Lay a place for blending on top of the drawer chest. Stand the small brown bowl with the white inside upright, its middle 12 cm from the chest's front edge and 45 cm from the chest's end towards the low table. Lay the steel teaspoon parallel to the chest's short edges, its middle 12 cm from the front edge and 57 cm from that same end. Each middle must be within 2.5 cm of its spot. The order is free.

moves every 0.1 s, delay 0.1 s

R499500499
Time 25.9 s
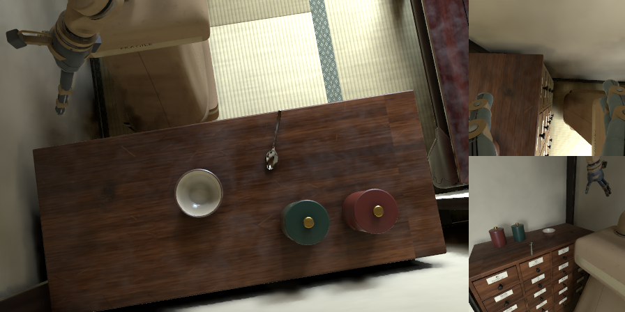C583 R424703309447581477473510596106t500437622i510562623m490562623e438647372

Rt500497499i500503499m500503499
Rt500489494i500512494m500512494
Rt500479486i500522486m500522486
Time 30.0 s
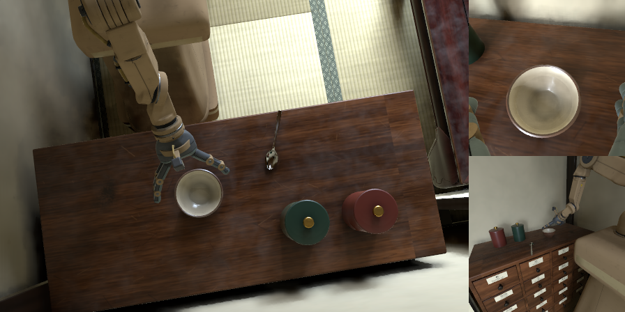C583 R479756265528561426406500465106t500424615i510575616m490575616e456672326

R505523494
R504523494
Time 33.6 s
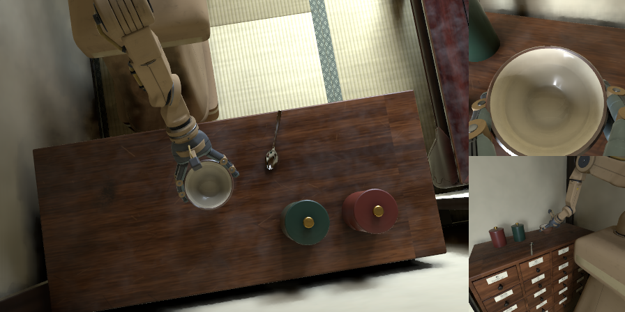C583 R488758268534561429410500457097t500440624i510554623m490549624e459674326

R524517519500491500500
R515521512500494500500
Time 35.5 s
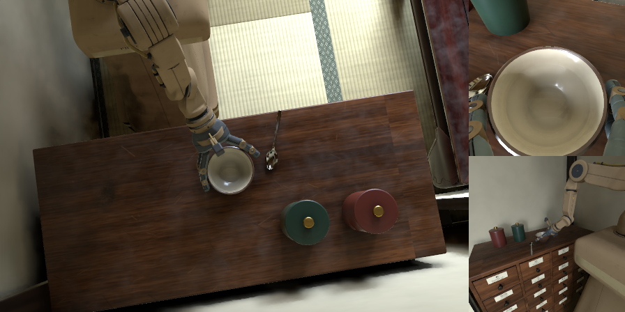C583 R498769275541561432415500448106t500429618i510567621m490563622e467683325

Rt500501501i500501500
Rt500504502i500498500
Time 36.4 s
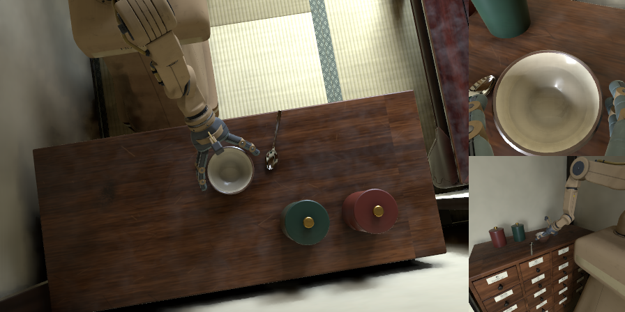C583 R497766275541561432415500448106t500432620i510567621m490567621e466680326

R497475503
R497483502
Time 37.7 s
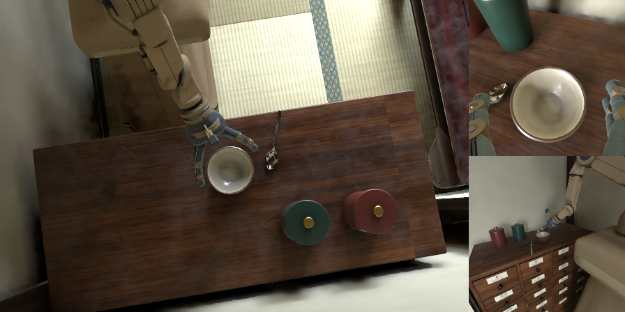C583 R496755277542561433415501448106t500435621i510564622m490564622e463670331

hold
hold
R504495503499500500500t500503500i500497500m500496500
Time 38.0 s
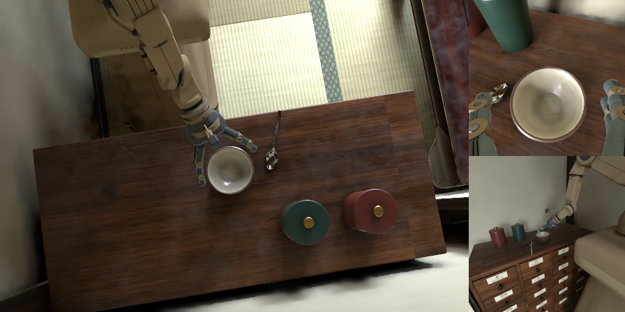C583 R496755277542561433415501448106t500436622i510563623m490563623e463670331

R511489508t500509500i500491500m500491500
R522485515499499499500t500511500i500488500m500488500
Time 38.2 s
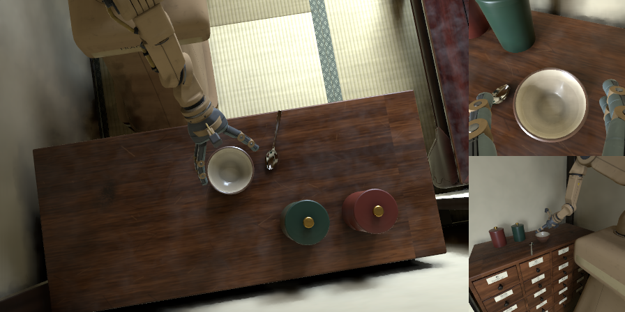C583 R498754278541561432415500448106t500438623i510561623m490560623e463670331

R531486522499497499500t500511500i500489500m500488500
R538498527501496500500t500508500i500489500m500488500
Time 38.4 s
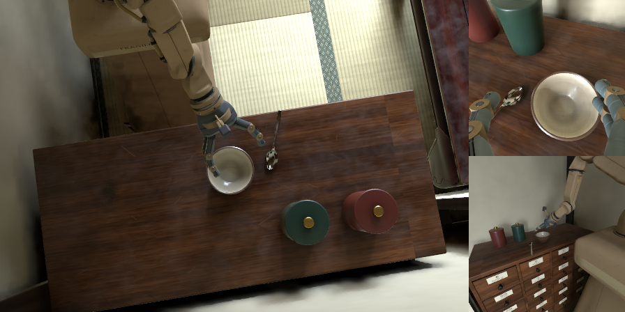C583 R506750283543560432416500446090t500447623i510551624m490551623e467667337

R540512528502495500500t500507500i500489497m500488496
R533525523503496501500t500505500i500489494m500488492
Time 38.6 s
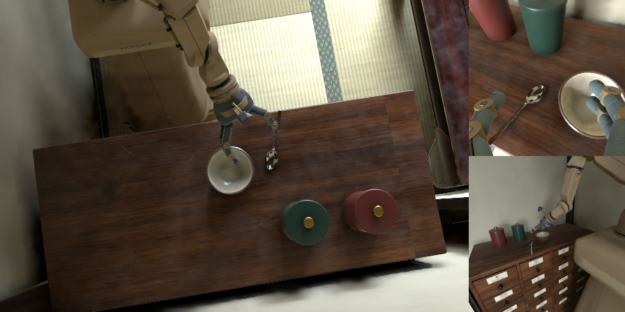C583 R515752289545561435417500444078t500452623i510545623m490543623e473669341

R523532516503498502500t500506498i500488489m500487487
R514528509502499502500t500507495i500488488m500489489
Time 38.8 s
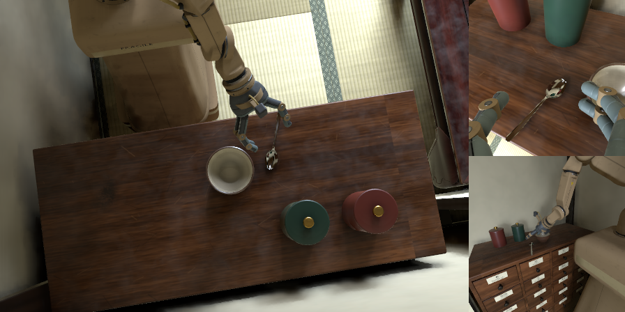C583 R520759293544563436418500443067t500455623i510537618m490535616e478674341

R507519505502500501500t500508492i500490491m500490493
R502510502t500509489i500490495m500490497
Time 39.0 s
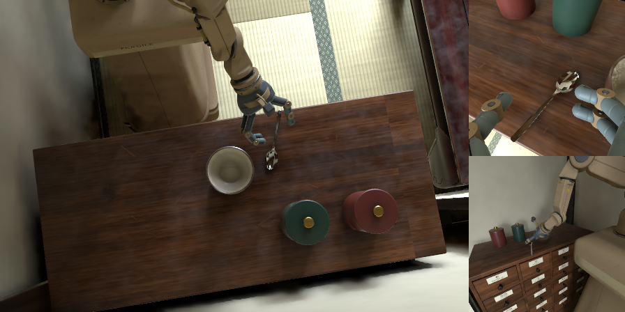C583 R522763294544564437418499443057t500459620i510531612m490529611e480676341

Rt500511489i500491498m500494499
R499500500500499500500t500509493i500495500m500495500
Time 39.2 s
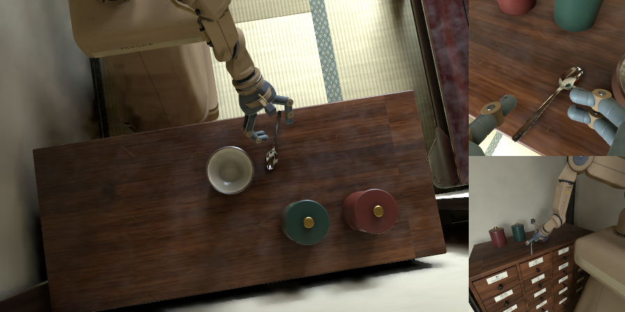C583 R523764295544564437418500443046t500465614i510526609m490524609e481678341

Rt500507496i500495500m500495500
Rt500505499i500496500
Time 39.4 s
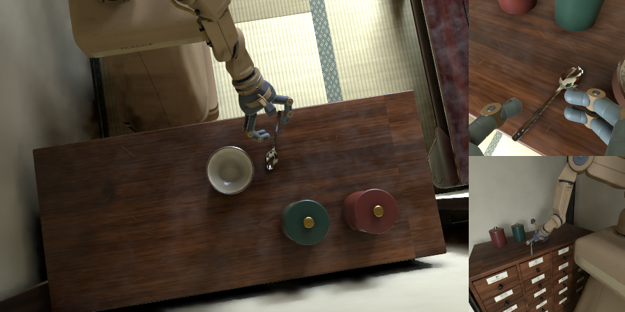C583 R523764295544564438418500442036t500472608i510522609m490521609e481678341

Rt500505500
Rt500508500
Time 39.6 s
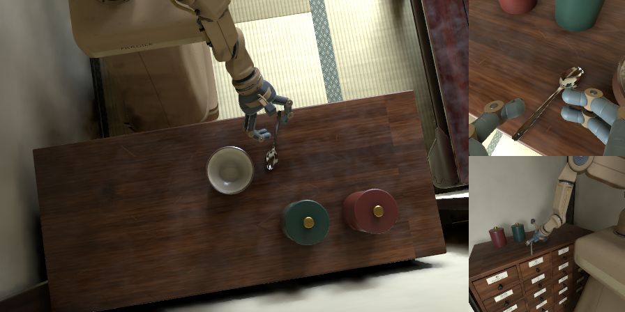C583 R523764295544564438418500442031t500474608i510519609m490519609e481678341

R499503498t500505499m500499499
R501509496t500504500m500499500
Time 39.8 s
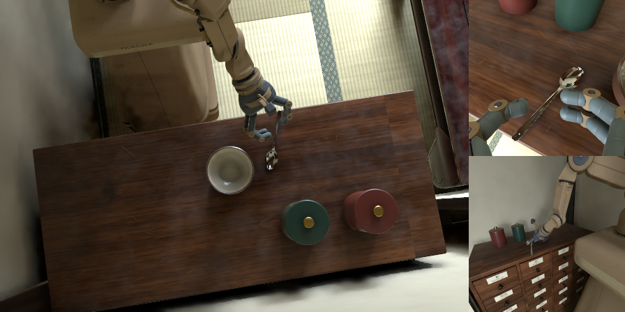C583 R523765295544564438418500442026t500479608i510519609m490518609e481679341

R502516494t500500499i500498500m500498500
R503522492t500502499i500496499m500496499
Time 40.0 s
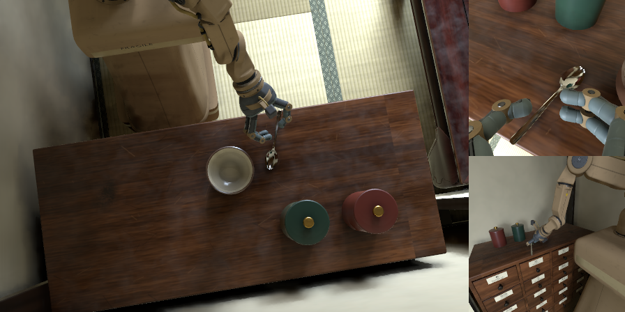C583 R523768293544564438418500442024t500480608i510518609m490518609e482682340

R503521492501500500500t500500501i500499500m500499500
R502515495t500501501i500501500m500501500
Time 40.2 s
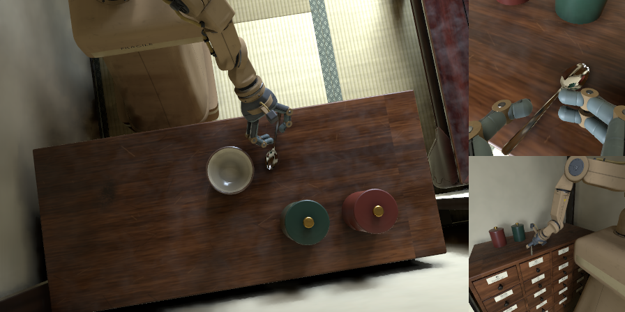C583 R524773292544565438418500442022t500480607i510516609m490516608e483687338

R501510497
R501507497
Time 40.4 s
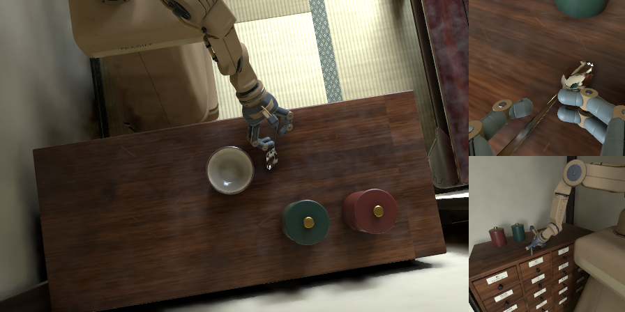C583 R525775291544565438418500442023t500480608i510517609m490517609e484689338

R501505498
hold
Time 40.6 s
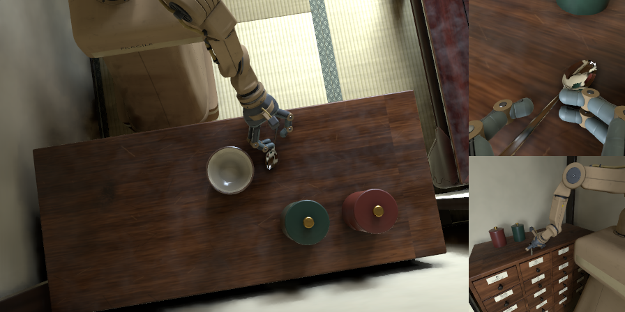C583 R525776291544565438418500442023t500480608i510518609m490517608e484690337

hold
R499499500t500503500i500498500m500499501
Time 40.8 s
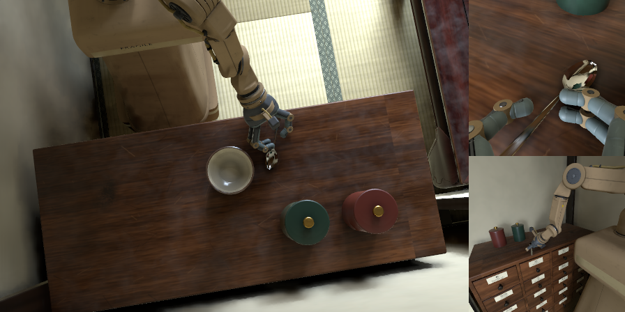C583 R525776290544565438418500442023t500480608i510518609m490518608e484690337

R499498500500500500500t500505500i500495500m500496501
R499498499t500505500m500496501
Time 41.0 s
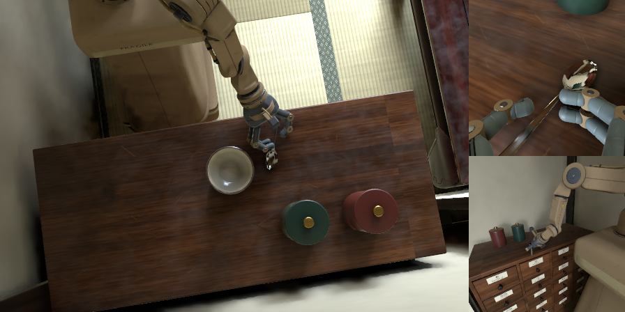C583 R525776291544565438418500442021t500482608i510517609m490517608e484690337

Rt500504500i500495500m500496500
Rt500503500i500495500m500495500
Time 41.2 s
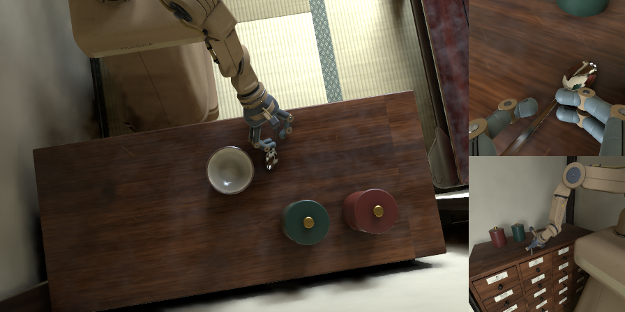C583 R525776290544565438418500442014t500485608i510513609m490514609e484689337

Rt500503500i500495500m500495500
Rt500503500i500495500m500495500
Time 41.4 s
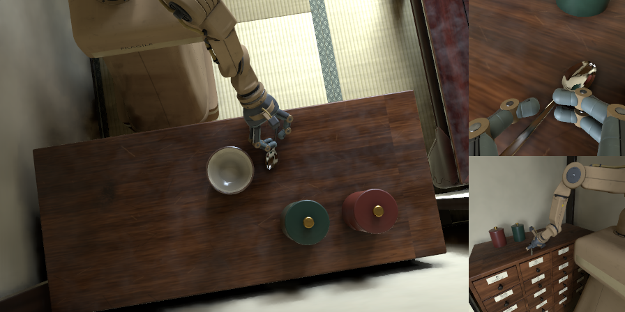C583 R525776290544565438418500442011t500487608i510511609m490512609e484689337

Rt500503500i500495500m500495500
Rt500504500i500495500m500495500
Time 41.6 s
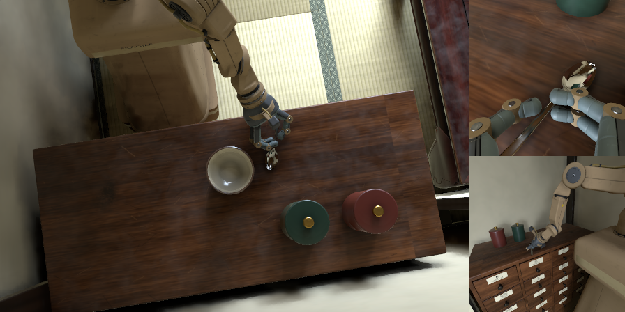C583 R525776290544565438418500442007t500488608i510509609m490509609e484689337

R499499500t500504500i500495500m500495500
R499496500t500504500m500495500
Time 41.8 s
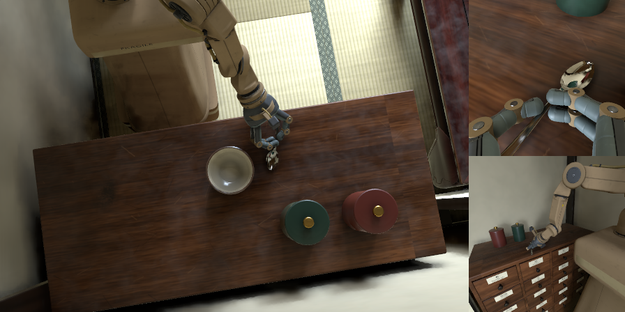C583 R525776291544565438418500442000t500491609i510505609m490506609e484689338

R499492500t500505500
R499487499t500501499m500499500
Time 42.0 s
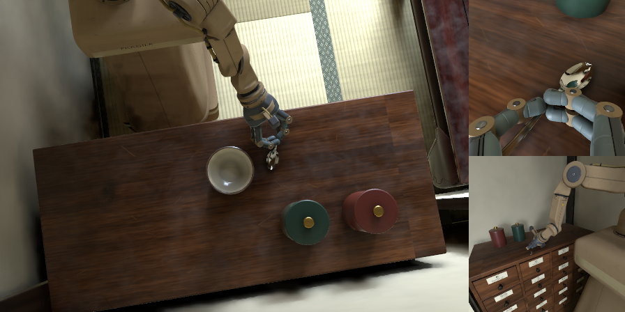C583 R525775291544565438418500442000t500492609i510504609m490505610e484689338

R499484499t500502497i500499499m500498498
R499484499t500502496m500497497
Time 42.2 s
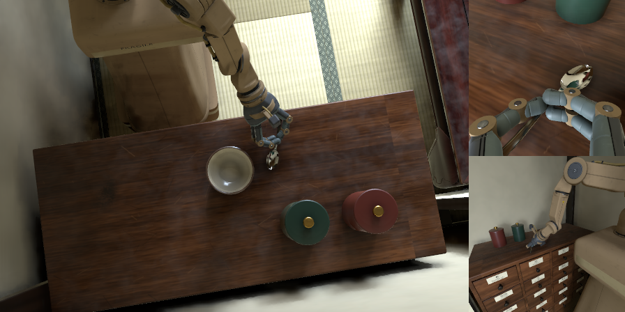C583 R525771291544565438418500442000t500492609i510503609m490505610e482685338

R499486500t500504497i500497499m500496498
R499492500
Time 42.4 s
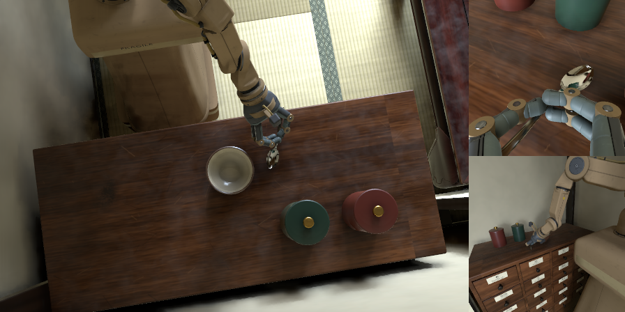C583 R525768290544565438418500442000t500492608i510503608m490505609e482683339

hold
Rt500503499i500499500m500497499
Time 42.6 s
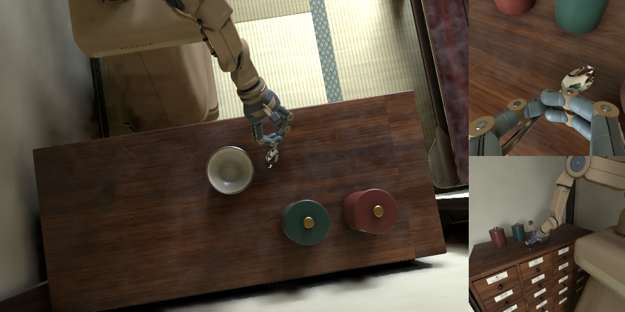C583 R525767291544565438418500442000t500492608i510501608m490504609e481682339

Rm500498499
R499498499
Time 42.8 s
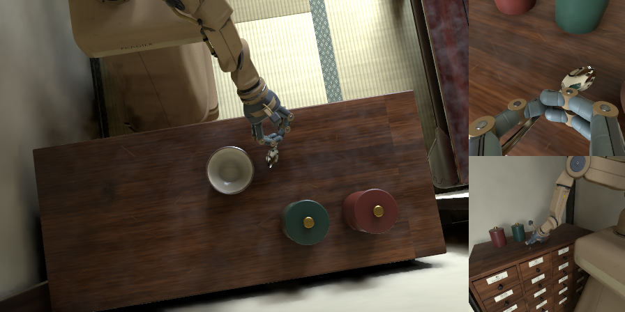C583 R525767291544565438418500442000t500492609i510501608m490504609e481682339

R497492498499498500500
R493484497498496499500t500502498
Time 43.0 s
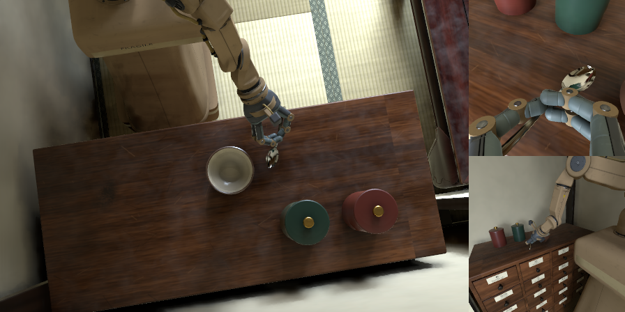C583 R525765290545565438419499441000t500493609i510501609m490505609e481680339

R485475494498494499500
R477469490497492498500
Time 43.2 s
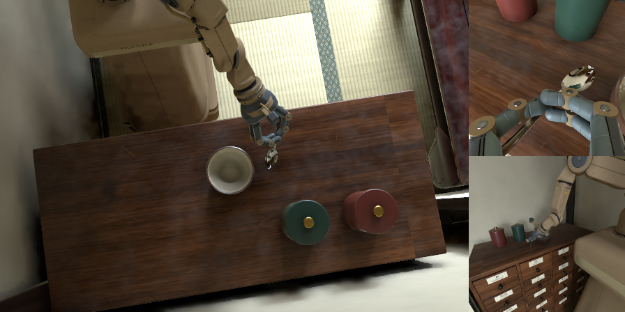C583 R523762290547563439421499439000t500492609i510501609m490505609e480679339

R467472486497493498500
R459479482499495499500
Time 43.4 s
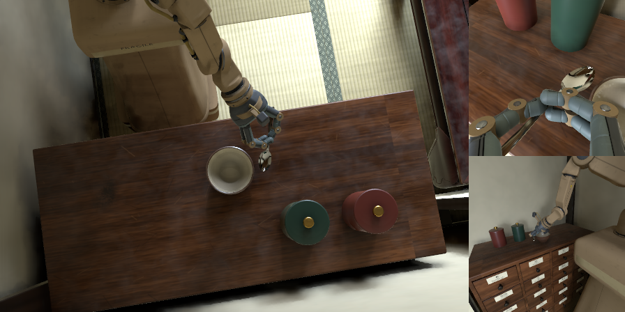C583 R515754287552561441426499433000t500492609i510501609m490504609e470670336

R454488480500497500500t500503498m500497499
R452495479500498500500t500504498
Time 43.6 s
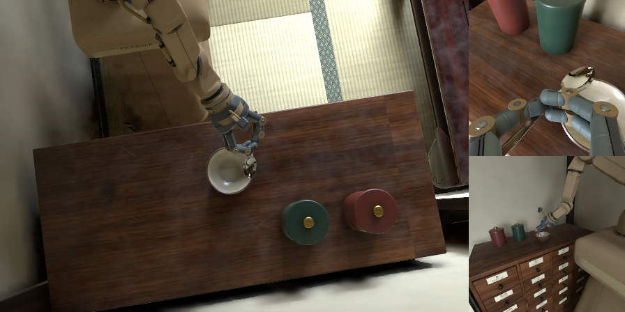C583 R508751284554561442427499431000t500492609i510501609m490504609e467668335

R451499478i500499499
R451501478501499499500t500504497m500496498
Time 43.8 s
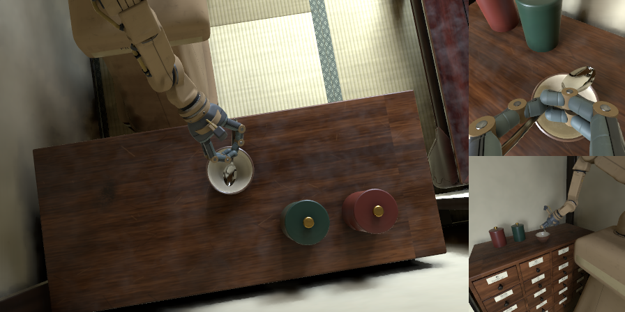C583 R495750278555561443428499430000t500493609i510501609m490504609e456667330

R452505479501498499500
R453510480500497500500
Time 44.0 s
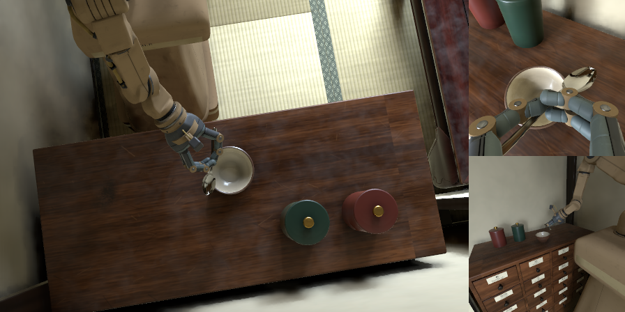C583 R485751274557560444430501429000t500493609i510501608m490504609e448668327

R459521482501494501500
R468532486502491502500
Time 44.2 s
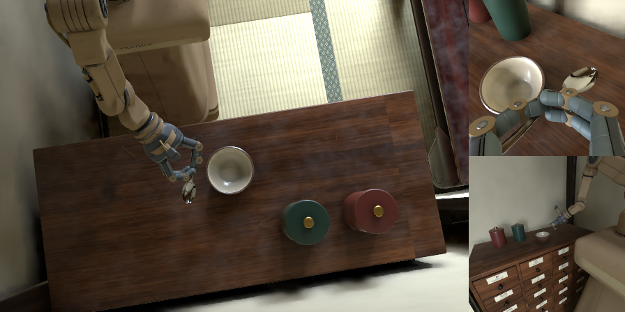C583 R478754271558560446432501427000t500493609i510501608m490504609e444670325

R480539491502488502500
R491539495501486503500
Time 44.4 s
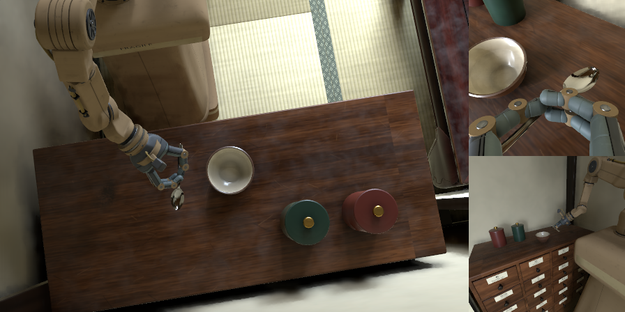C583 R472762268562562452438502422000t500493609i510501608m490504609e438676320

R496531498501488503500
R498522500500491503500
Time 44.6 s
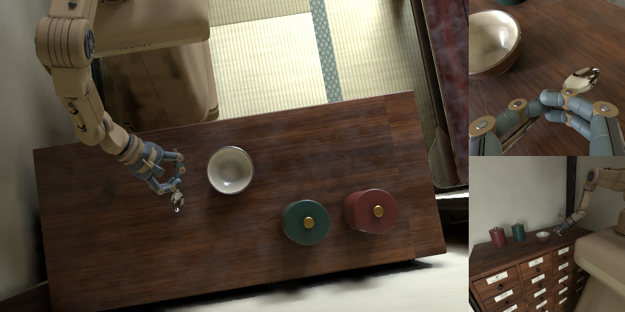C583 R471770268566564459447501415000t500493609i510501608m490504609e435685316

R499514500500494502500
R499508500500497501500t500503498m500497499
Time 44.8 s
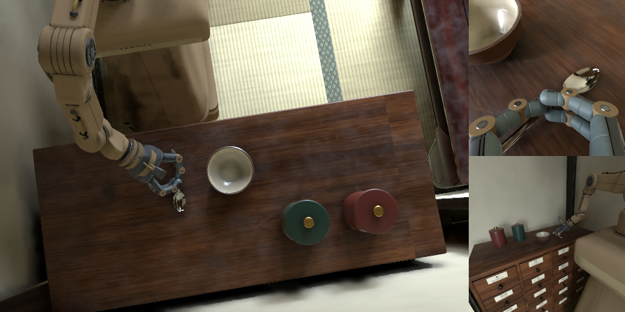C583 R470775268567565464453500412000t500493609i510501608m490504609e434691315

Rm500498499
hold
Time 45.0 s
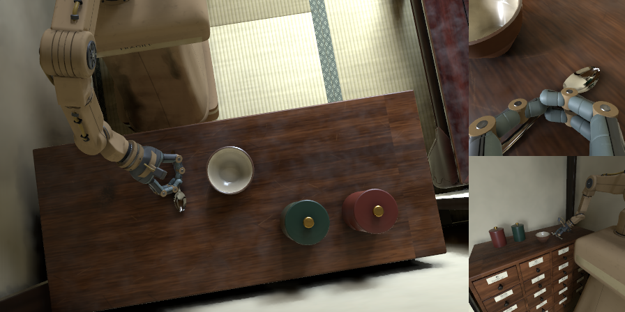C583 R470776268567565465453500411000t500493609i510501608m490504609e434692314

hold
hold
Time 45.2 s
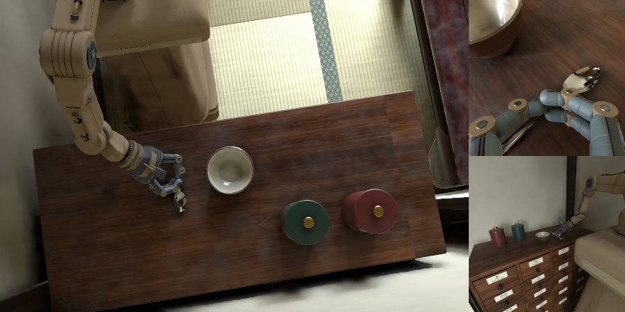C583 R470775268567565465453500412000t500493609i510501608m490504609e434692314

R500500500500499500500t500502499
Rt500501500i500499500m500499500
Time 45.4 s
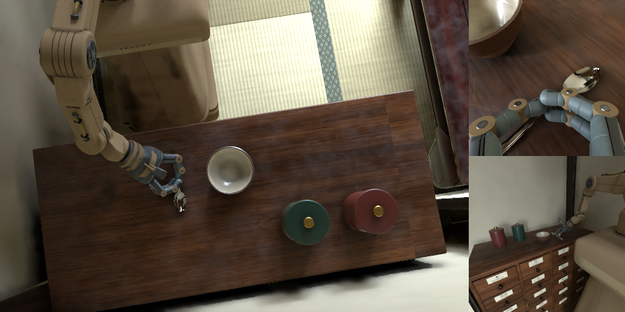C583 R470775268567565465454500411000t500493609i510501608m490504609e434692314

R499500499t500499500i500501500m500501500
Rt500499500i500502500m500502500
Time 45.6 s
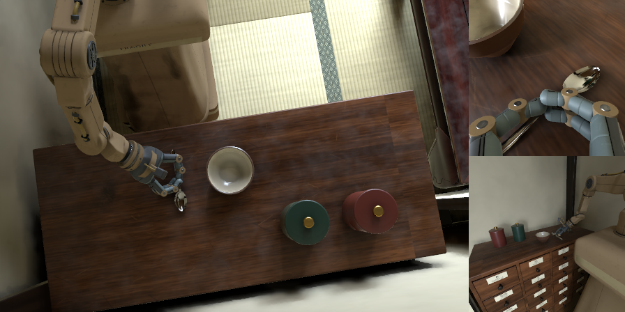C583 R471776268567565465454500411000t500493609i510501608m490504609e434692314

Rt500498500i500503500m500503500
Rt500497500i500503500m500503500
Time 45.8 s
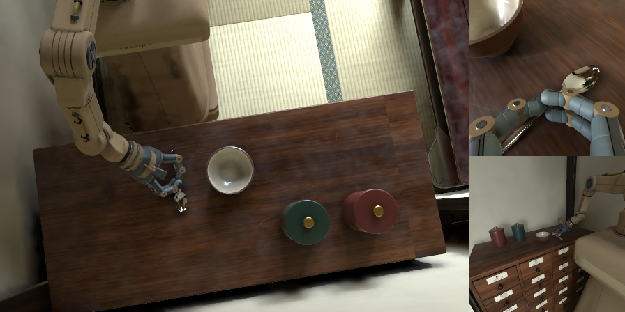C583 R470775268567565465454500411000t500492609i510502608m490506609e434692314

Rt500493500i500508500m500506500
Rt500489500i500513500m500510500
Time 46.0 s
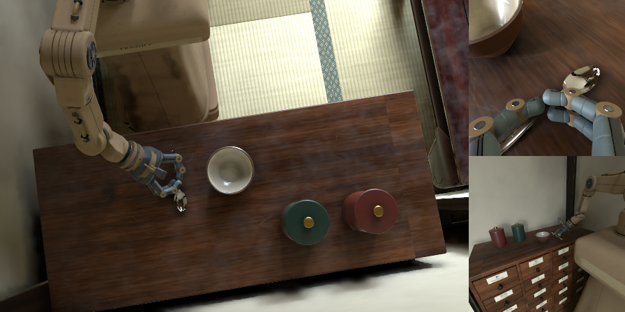C583 R470776268567565465454500411003t500489609i510505608m490508609e434692314

Rt500493499
Ri500508501
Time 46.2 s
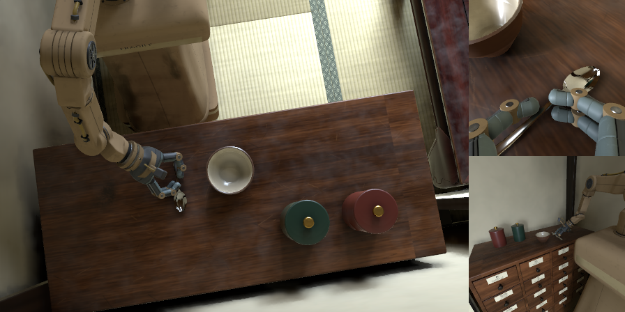C583 R470776268567565465454500411016t500483609i510513608m490514609e434692314

hold
hold
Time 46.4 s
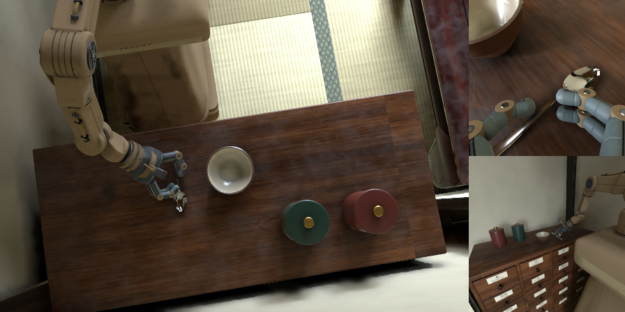C583 R470776268567565465454500411020t500482608i510516609m490516609e434692314

R499499500
R499493500
R499485500
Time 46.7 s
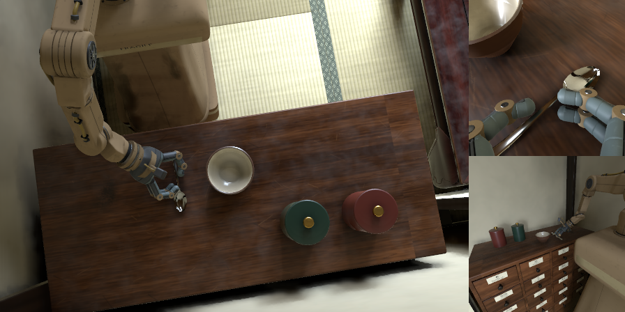C583 R470775268567565465454500411020t500482608i510516609m490516609e434692314

R499475501500502500500
R499466502500504500500
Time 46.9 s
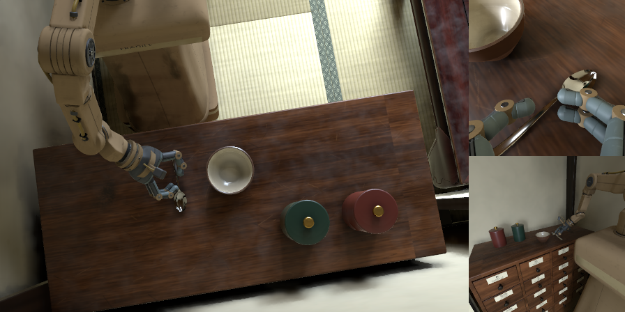C583 R470771268567565465454500411020t500482608i510516609m490516609e435686316

R499459504500507500500
R499457505500510499500
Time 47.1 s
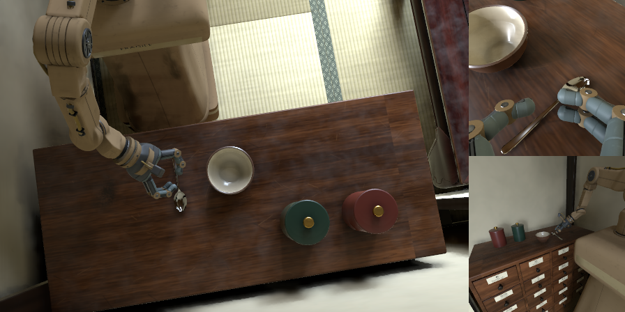C583 R470763269565565462450500413020t500482608i510516609m490516609e435678319

R499460507500511499500
R498465507500511500500
